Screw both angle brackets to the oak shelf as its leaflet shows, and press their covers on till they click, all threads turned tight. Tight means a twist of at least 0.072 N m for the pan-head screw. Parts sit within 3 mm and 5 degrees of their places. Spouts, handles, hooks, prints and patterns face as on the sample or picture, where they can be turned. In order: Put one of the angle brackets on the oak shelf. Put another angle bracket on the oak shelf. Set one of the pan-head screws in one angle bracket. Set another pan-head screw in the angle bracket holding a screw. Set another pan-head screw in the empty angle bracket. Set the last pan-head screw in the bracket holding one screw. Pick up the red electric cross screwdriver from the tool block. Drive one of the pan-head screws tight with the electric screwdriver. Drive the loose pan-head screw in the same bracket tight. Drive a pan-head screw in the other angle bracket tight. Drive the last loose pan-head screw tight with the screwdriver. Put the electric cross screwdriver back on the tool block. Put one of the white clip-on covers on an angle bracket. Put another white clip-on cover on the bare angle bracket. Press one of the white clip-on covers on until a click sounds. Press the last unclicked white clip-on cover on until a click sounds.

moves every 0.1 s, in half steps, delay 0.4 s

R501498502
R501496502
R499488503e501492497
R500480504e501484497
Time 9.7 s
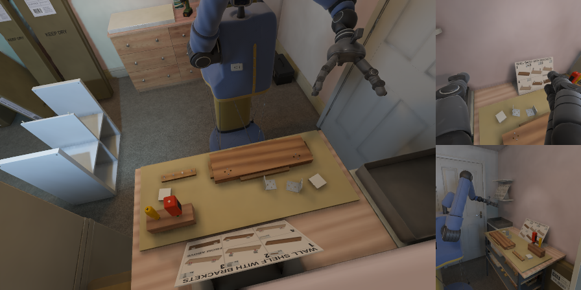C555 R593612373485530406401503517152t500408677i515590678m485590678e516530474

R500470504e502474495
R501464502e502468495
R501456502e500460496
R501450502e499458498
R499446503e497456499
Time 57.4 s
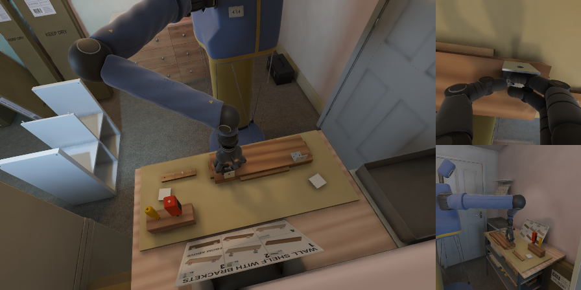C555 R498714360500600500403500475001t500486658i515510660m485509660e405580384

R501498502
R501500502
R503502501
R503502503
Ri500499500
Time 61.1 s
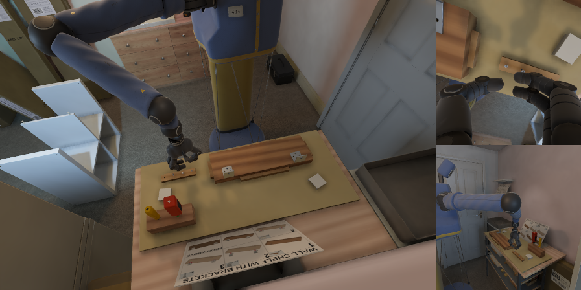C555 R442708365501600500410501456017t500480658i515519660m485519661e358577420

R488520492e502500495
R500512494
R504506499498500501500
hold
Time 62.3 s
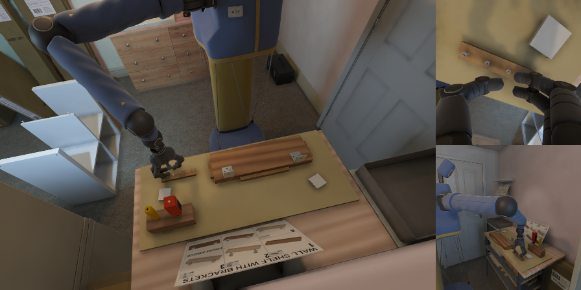C555 R427717361500600500413500450017t500480658i515519660m485519661e354579424

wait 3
R503498501
R502500499
R503502497
R504504494498502501500
R506506493
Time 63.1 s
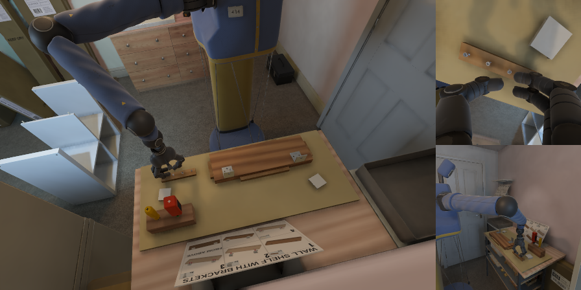C555 R427717361500600500413500450017t500480658i515519660m485519661e355579424

R505510496
R502512499
R503512501
R503510501
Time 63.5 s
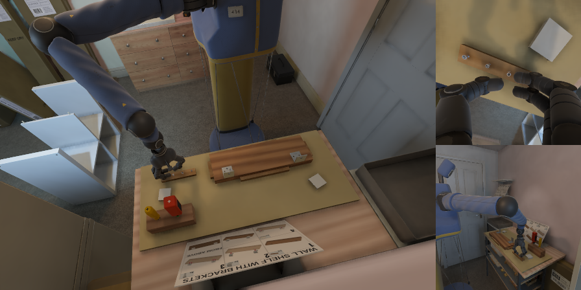C555 R427718360500600499413500451017t500480658i515519660m485519661e355580423

R503508501
R501506504
R501502504
R501500504
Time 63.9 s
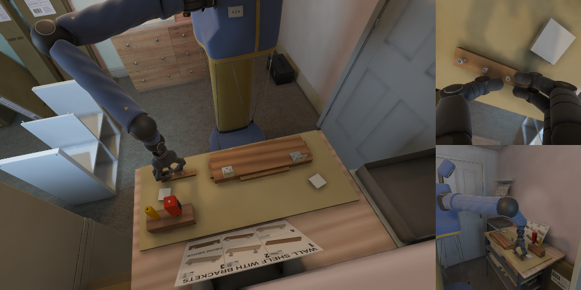C555 R428721359500600499413499451017t500480658i515519660m485519661e356581422

Rt500504500i500495500m500496500
Rt500505500m500495500
Ri500495500m500495500
Rt500504500i500495500m500495500
Rt500503500i500495500m500495500
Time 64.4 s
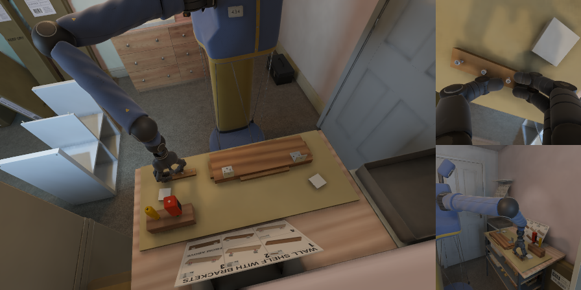C555 R428722359500600499413499451016t500480658i515519660m485519660e357581421

Rt500503500i500495500m500495500
Rt500499500i500499500m500495500
Rt500499500m500501500
Rt500500499i500499499m500501500
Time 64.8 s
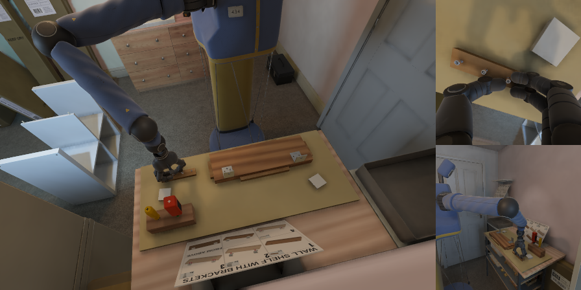C555 R428722359500600499413499451005t500485658i515512660m485513660e357581421

hold
Rt500501500i500499500
hold
hold
